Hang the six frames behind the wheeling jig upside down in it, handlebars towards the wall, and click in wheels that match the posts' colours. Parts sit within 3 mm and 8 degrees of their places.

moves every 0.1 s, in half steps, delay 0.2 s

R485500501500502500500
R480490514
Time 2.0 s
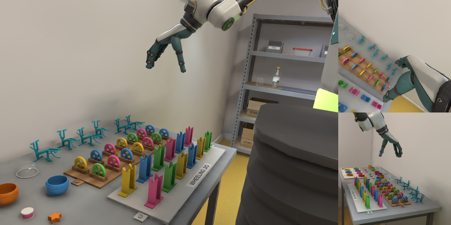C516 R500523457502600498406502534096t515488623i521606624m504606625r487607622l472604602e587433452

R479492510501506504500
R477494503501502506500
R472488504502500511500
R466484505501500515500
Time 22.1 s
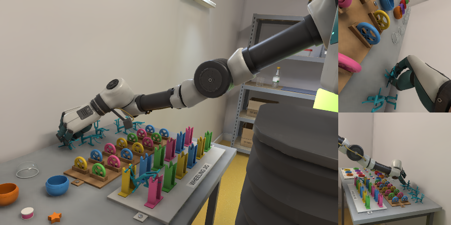C516 R429585439451580535442500418001t515537624i523552625m506554625r490540561l479540556e529523414

R552444469497494497500
R569458458497492495500t501509498l500501498
R585474447495492495500t501510497i499497499m500496498r499501498l500501498
R595484443493490492500m499495498
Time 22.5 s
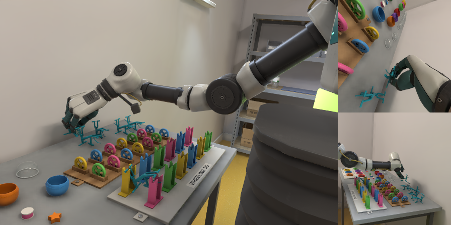C516 R436572436451580533444500417001t515536624i523552625m506554625r491541558l479541553e539533413

R599486440493488494500t501510497i499495499
R595484441493488494500m499494497r500502499
R597486440493488494500l500500499
R595488441493490492500
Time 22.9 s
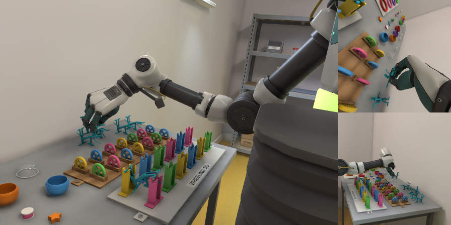C516 R454567426452583528448499414001t515537624i523552625m506554625r490542556l478542552e555543411

R597492442493490492500
R595494439493488494500
R595498439493488494500
R594502439493488494500
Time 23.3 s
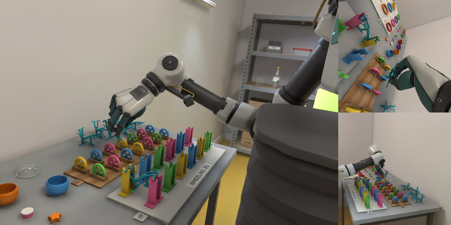C516 R474564415454586522454498411001t515537624i524552625m506554625r490543556l478542551e571549410

R594504439495488495500
R577506448495490495500
R558508460
R532508474497496497500
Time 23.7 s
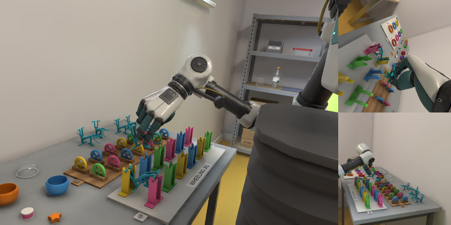C516 R494563403455588515460496408001t515536624i524552625m506554625r490543556l478542551e587551409

R513508487
R499506494
R495506495t500511496i499497498m500495498
hold
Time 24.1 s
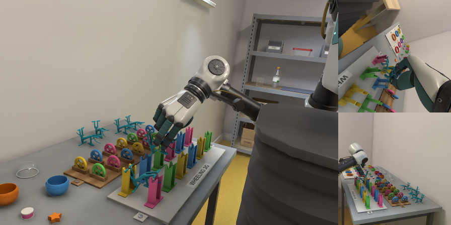C516 R503564398457589512463495407001t515536624i524552625m506554625r490543556l478542551e595550409

hold
hold
hold
hold
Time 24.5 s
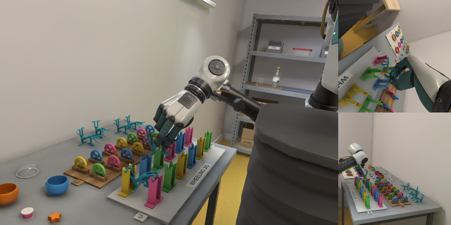C516 R503564397457589512463495407001t515537624i523552625m506554625r490543556l478542551e596550409

R495504497
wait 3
R497520497496500501500
R498536500491500502500
R498552500493500503500
R496556499
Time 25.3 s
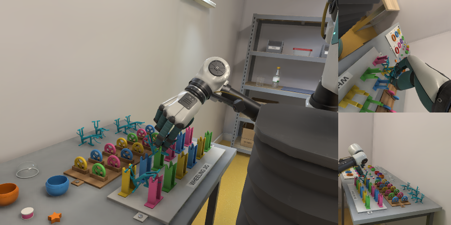C516 R504565397457590510463492407001t515537624i523552625m506554625r490543556l478542551e596550409

R494556499
R494550499
R494542499
R497538497t500508498i500498500m500495498
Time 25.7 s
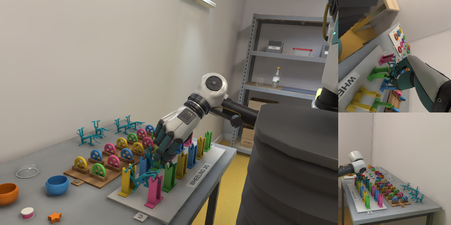C516 R504575398456589508463490408001t515537624i523552625m506554625r490543556l478542551e600551406

R499532496t500503499i501500500m500498499
Rt500499500i501502500m500501500
Rt501498500i501505500m500504500
Rt501496500i501507501m500506500
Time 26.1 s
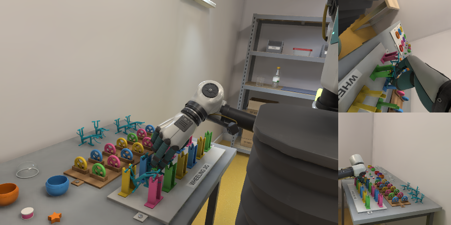C516 R502578398455589508462489408001t514536624i523551625m506554625r490543556l478542551e600551404

Rt501491500i501514501m500511500r500498504l501499504
Rt500495500i500512500m500508500l500499503
Ri500510499r500498507l501498506
Ri500503500m500501500r500500504l500499503
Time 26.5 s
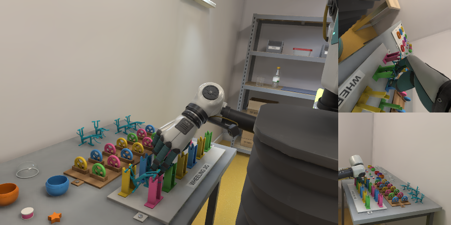C516 R503580398456589508462490408017t515530624i524562625m506563625r490542558l478541553e601552403

Ri500498500r500500504l500500503
Rr500500502l500500502
Rr500500502
Ri500499500r500500502
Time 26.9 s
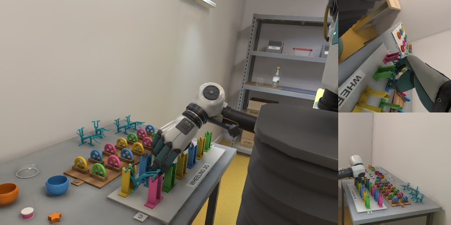C516 R503580398456589508463490408022t515529624i524567625m506565625r490541563l478540557e601552403

Rl501500501
R495490497r500499501
R495464497r500499501
R495440497l500499501
R495426495
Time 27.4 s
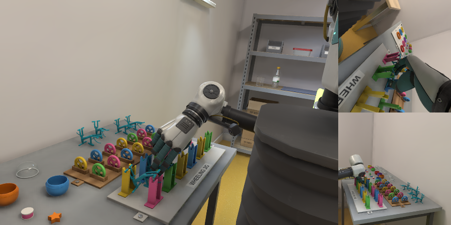C516 R503578398455589508463490408021t515529624i524565625m506565625r490541566l479540559e601551404

R493426494
R493434494
R493456494
R493482494
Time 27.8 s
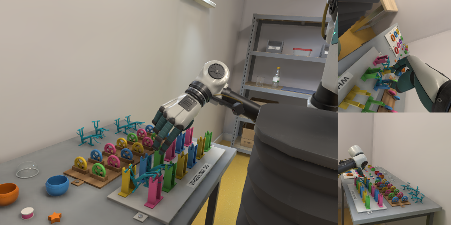C516 R503564398455589509463490408021t515529624i524565625m506565625r490540566l478539560e598550410

hold
hold
hold
B500495498
B500485495
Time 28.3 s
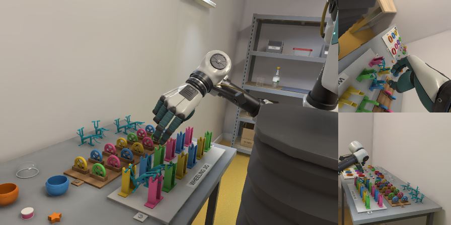C516 R503559398456589508463490408021t515529624i524565625m506565625r490540566l478539560e595549412

B500474492
B500467490
R500504508 B500462489
R516498512 B500460487
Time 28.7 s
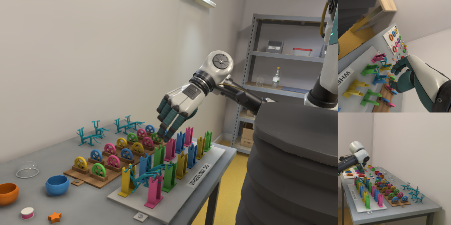C516 R506560405456589510461491408021t515529624i524565625m506565625r490540566l478539560e599549418

R524494513 B499459487
R516496510 B499463488
B500469491
B500479493
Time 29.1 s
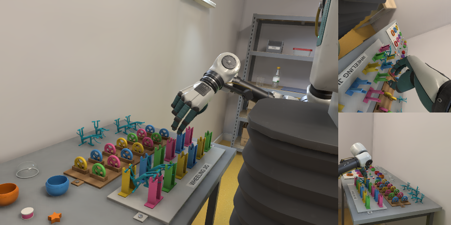C516 R516560424456589510458490410021t515529624i524565625m506565625r490540566l478539560e615545438

R490496490 B500490497
hold
hold
hold
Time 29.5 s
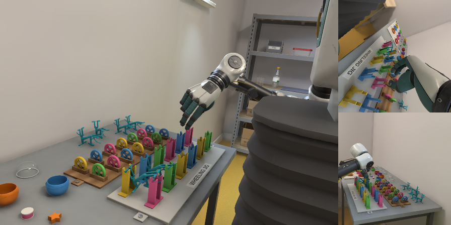C516 R521560432456589511457490410021t515529624i524565625m506565625r490540566l478539560e620545445

hold
hold
hold
hold
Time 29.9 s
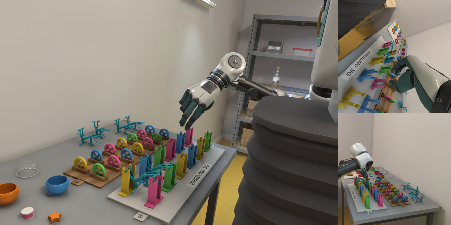C516 R520560431456589511457490410021t515529624i524565625m506565625r490540566l478539560e621545446

hold
R464504506502500500500t500497500i500502500m500502500
R429512517504502501500
R397518522504502501500m500502500
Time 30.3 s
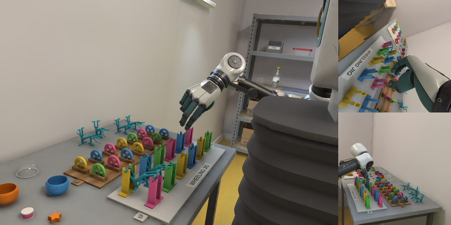C516 R520560432456589512457490410021t515529624i524565625m506565625r490540566l478539560e621545446

R386520524506502501500
R382520525506502501500
R383520527506502501500
R385520528506502501500
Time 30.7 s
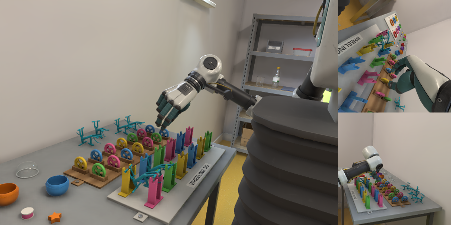C516 R500564437456588515456493411026t515526624i524567625m506567625r490540566l478539560e602550439

R383520527508502502500
R384520525507502504500
R384520525505502503500
R383520527505502503500
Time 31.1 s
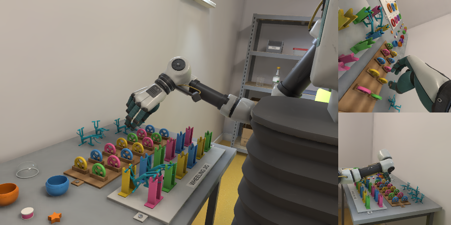C516 R480568442456588518455495411026t515526624i524567625m506567625r490540566l478539560e580548435

R385518528508502502500
R403514523
R424510518505502503500
R457506511
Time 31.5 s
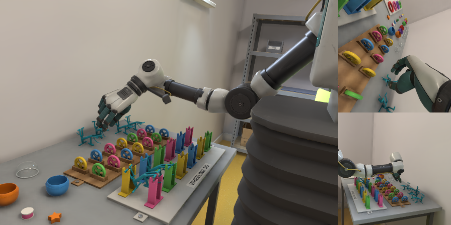C516 R455573448455587522455499411026t515526624i524567625m506567625r490540566l478539560e560539436

R480502506
R495498503
hold
hold
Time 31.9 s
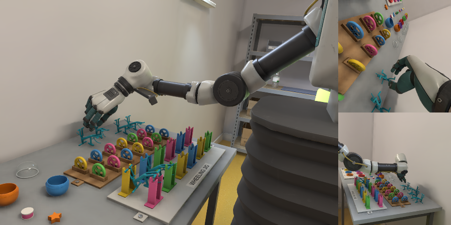C516 R447574450454586523454500411026t515526624i524567625m506567625r490540566l478539560e551531437

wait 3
R502494498
R505492497
R505492497
R505494497
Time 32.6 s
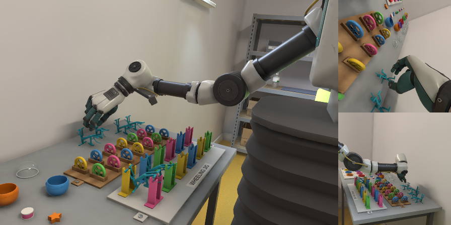C516 R447574450454586523454499411026t515526624i524567625m506567625r490540566l478539560e551531437

hold
hold
R493522496500502498500
R484546497t500505500i500496500m500495500
R482558498
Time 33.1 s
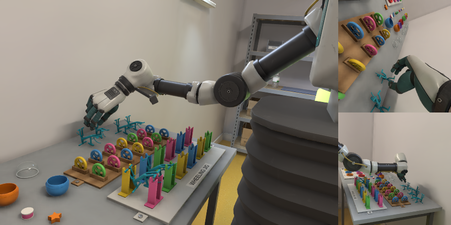C516 R447574450454586523454500411026t515526624i524567625m506567625r490540566l478539560e551531437

R485548501i500496500m500495500
R492530500t500504500i500496500m500495500
Ri500496500m500495500
Rt500503500i500496500m500495500
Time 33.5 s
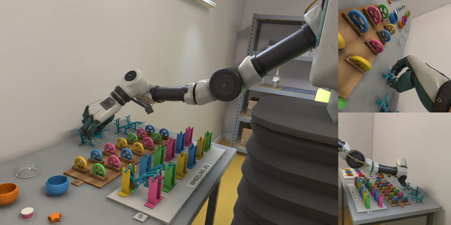C516 R444584451455586524453500412017t515530624i524563625m506563625r490540566l478539560e547527438

Rt500504500i500495500m500495500
Ri500495500m500495500
Rt500504500i500495500m500494500
Rt500502500i500495500m500499499
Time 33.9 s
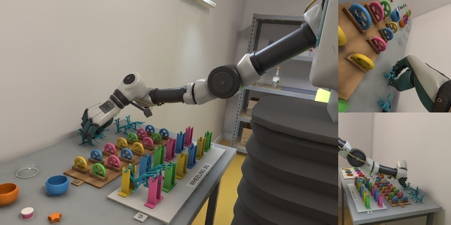C516 R444585451455586524453500412009t515534624i524558625m506557626r490540566l478539560e546526438

Rt500499500i500495500m500500499
Rt501505498i499499499m500497498r500500499
Rt501510497i499498498m500494498r500500497l501501498
Rt502514496i499498498m499493498
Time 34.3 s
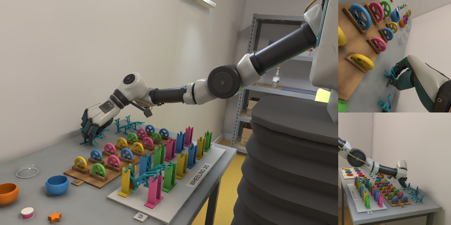C516 R444585451455586524453500412005t515534625i524553626m506555626r490540566l478539560e546526438

Ri499497498r500500497l501501497
Rt500507498i499498499m499495498r500500497l501500497
Rr500500497
Rr500500497l500500498
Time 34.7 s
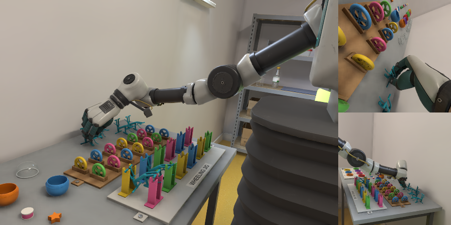C516 R444585451455586524453500412001t516537624i523554625m506554626r490540563l479540557e546526438

R503482497r500500497l500500498
R507448495
R521424488r500501498l500501498
R542420477498500498500
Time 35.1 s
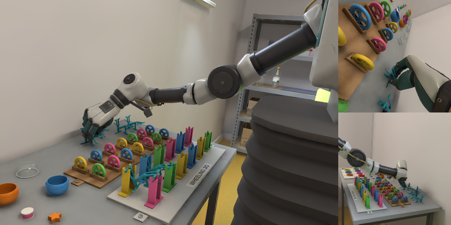C516 R444585451455586524453500412002t515537624i523554625m506554626r490540560l479540554e546526438

R563432465497500495500t499508497i500497499r499501498l500501498
R582448455493498494500t499509497i500496499m500494497r499501499
R598464448493498494500t500510497r500501499l500501499
R607474444491498494500l500501499
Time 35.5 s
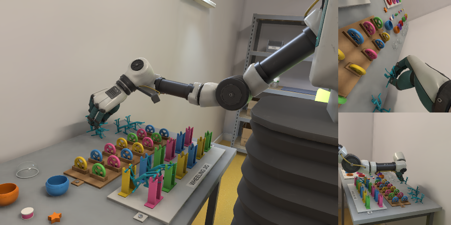C516 R451571447456587523453500412002t515537624i523554625m506554626r490541558l479541552e554535435

R607476442491500494500r500501499
R608480440491498494500r499501499
R606482440491498494500
R608486440491498494500
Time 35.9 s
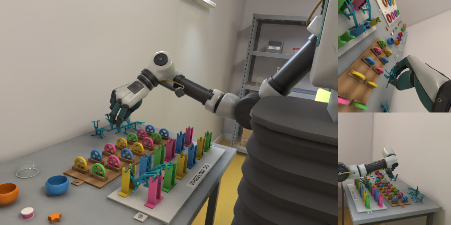C516 R470565437459589518454497411001t515537624i524553625m506554626r490542557l478542551e569546430

R610488440491498494500
R609494442491498494500
R605496443491498494500
R591500451493500494500
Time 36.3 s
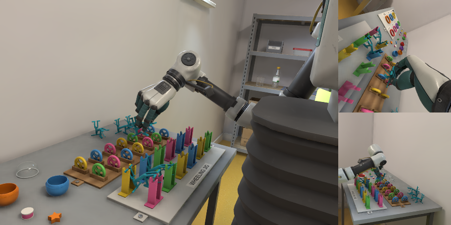C516 R491563425462591513454494411001t515537624i524553625m506554626r490542556l478542551e585553425

R570500460495500495500
R541500474
R517500487t500507498i500499500m500495498r500501500
R505500495
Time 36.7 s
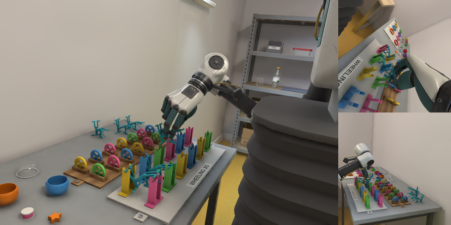C516 R509563416464593509454491412001t515537624i524553625m506554626r490542556l478542551e601555421

R500500498498498498500
R500498498m499495497
hold
hold
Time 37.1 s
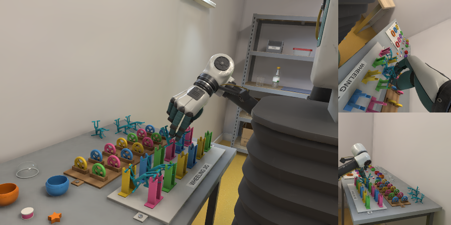C516 R512563414465593508455491411002t515536624i524553625m507554626r490543556l478542551e603555420

hold
R498498498
R497498497
hold
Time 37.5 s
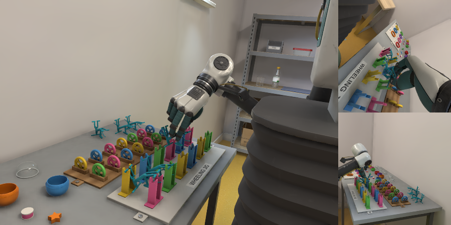C516 R512563414466594508455491411002t515536624i524554625m506554625r490543556l478542551e603555420

hold
hold
R498506500502494502500
R498516502503488505500
R498534502503488505500
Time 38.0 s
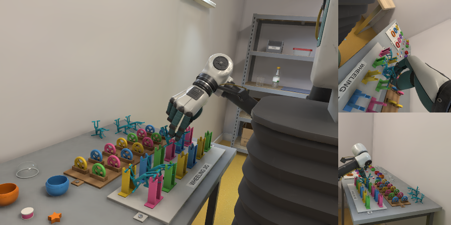C516 R512563414466594508455491411002t515536624i524554625m506554625r490543556l478542551e602555420

R496548501501490504500
R496556499
R496554499
R498548500
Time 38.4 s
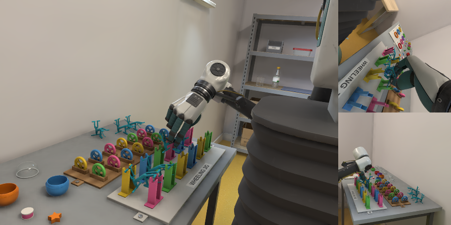C516 R511569414463592506462491408002t515536624i524554625m506554625r490543556l478542551e604556419

R496536499t500506498m500497498
R498522498t500502500i500499500m500499500
Rt500499500i500501500m500501500
Rt500497500i500504500m500503500
